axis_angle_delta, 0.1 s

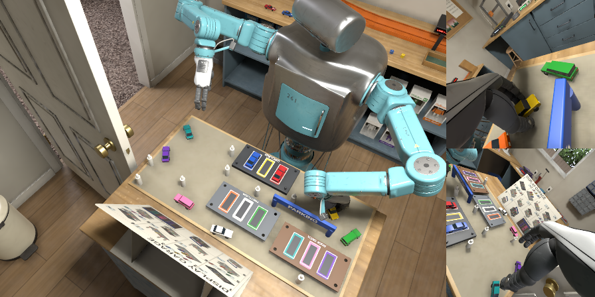R 403 -250 1110, 0 0 -100, 90 44 0, 80, tips 15 0 124, 21 94 125, 4 94 125. L 376 284 886, 0 0 -100, 80 -61 0, 37, tips 15 -21 124, 21 -73 125, 4 -73 125. Base. Camera 1009 279 1910, -48 -35 -81, -62 79 2

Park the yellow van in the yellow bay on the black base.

right position: 0.0 0.0 0.0; gripper: 8.0; thumb: 0.0 0.0 0.0; index: 0.0 0.0 0.0; middle: 0.0 0.0 0.0
left position: 0.0 0.0 0.0; gripper: 3.6; thumb: 0.0 -0.2 0.0; index: 0.0 0.1 0.0; middle: 0.0 0.0 0.0
base: 0.0 0.0 0.0
